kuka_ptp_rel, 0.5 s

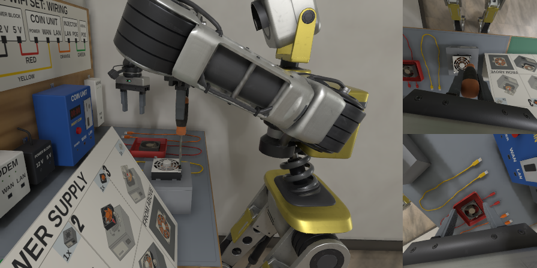R joints 108 54 -102 92 -80 92 -33, 475 -295 203, 0 0 -100, 94 -34 0, 60. L joints 112 15 -81 112 -66 95 -90, 292 -5 279, 2 0 -100, 16 99 0, 29. Torso joints 388. Base. Camera 278 616 447, -6 -94 -34, -100 4 6

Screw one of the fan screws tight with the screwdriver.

R: PTP_REL {A1 0.09, A2 0.01, A3 0.04, A4 -0.01, A5 0.05, A6 0.11, A7 -0.01}
L: PTP_REL {A1 -6.29, A2 -0.85, A3 6.03, A4 0.12, A5 -3.21, A6 5.22, A7 -49.25}
L: GRIP(0.1)
SET_torso({t1 -0.9})
